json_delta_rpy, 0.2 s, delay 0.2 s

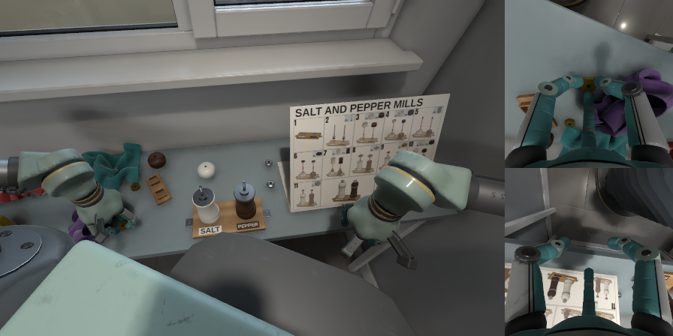R 365 -122 88, 0 0 -100, -15 99 0, 63, tips 0 -40 147, 34 20 147, -34 20 146. L 204 456 25, 0 0 -100, -98 21 0, 20, tips 0 18 147, 16 -9 147, -15 -9 146. Base. Head 21 52. Camera 94 30 611, 57 22 -79, 37 -93 0

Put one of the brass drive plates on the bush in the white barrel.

{"left": {"position": {"x": -0.5, "y": -0.4, "z": 40.4}, "rotation": {"roll": 0.0, "pitch": -0.1, "yaw": 0.9}, "grip": 0.03}}
